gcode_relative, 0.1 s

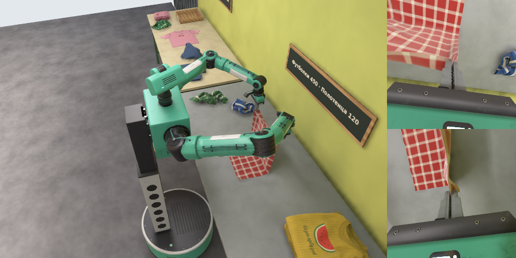R 660 -147 1103, -1 26 -97, 100 -1 -1, 2. L 664 155 1110, 1 0 -100, 0 100 0, 2. Base. Camera -23 -1190 2297, 13 73 -68, 97 -23 -6

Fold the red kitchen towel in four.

T1 G91 G1 X9.8 Y-0.1 Z-9.2 A0.0 B0.0 C0.0 S0.0
T2 G91 G1 X9.8 Y-0.3 Z-9.3 A0.0 B0.0 C0.0 S1.2
